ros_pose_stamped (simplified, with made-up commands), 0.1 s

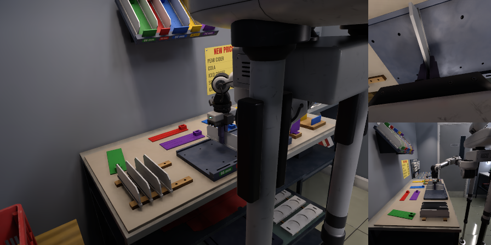R 533 -121 73, 0 1 -100, 0 -100 -1, 4. Base. Camera -126 440 484, 80 -48 -36, -54 -84 -9
pose: {position: {x: 0.5327, y: -0.1214, z: 0.0727}, orientation: {x: -1.000, y: -0.001, z: 0.000, w: 0.004}}
gripper: {position: 0.0036}
base: {forward: 0.0000, left: 0.0000, turn_left: 0.000}

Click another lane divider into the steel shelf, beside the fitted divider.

pose: {position: {x: 0.5323, y: -0.1736, z: 0.0727}, orientation: {x: -1.000, y: -0.001, z: 0.000, w: 0.002}}
gripper: {position: 0.0000}
base: {forward: 0.0000, left: 0.0001, turn_left: 0.000}
